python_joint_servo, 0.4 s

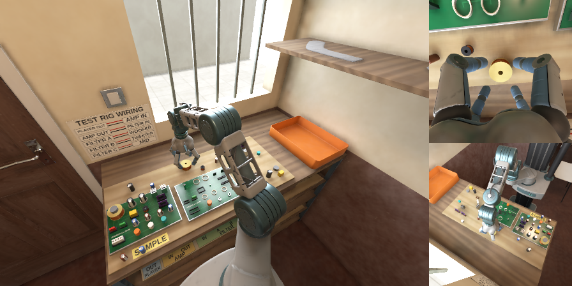R joints 41 -52 38 81 0 61 -30, 634 -25 67, 0 0 -100, 76 65 0, 76, tips 0 -48 157, 47 0 157, 0 47 157, -47 0 157. Torso joints 576. Base. Camera 15 124 717, 67 -35 -65, -46 -89 0
arm.servo_j([0.720, -0.904, 0.657, 1.413, -0.001, 1.073, -0.524])
arm.gripper.move(0.076)
arm.move_thumb(0.000, -0.048, 0.157)
arm.move_index(0.047, 0.000, 0.157)
arm.move_middle(0.000, 0.047, 0.157)
arm.move_ring(-0.047, 0.000, 0.157)
torso.move(0.576)
base.move(0.000, 0.000, 0.000)

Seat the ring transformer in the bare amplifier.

arm.servo_j([0.756, -0.950, 0.717, 1.412, -0.001, 1.013, -0.515])
arm.gripper.move(0.062)
arm.move_thumb(0.000, -0.041, 0.157)
arm.move_index(0.040, 0.000, 0.157)
arm.move_middle(0.000, 0.039, 0.157)
arm.move_ring(-0.040, 0.000, 0.157)
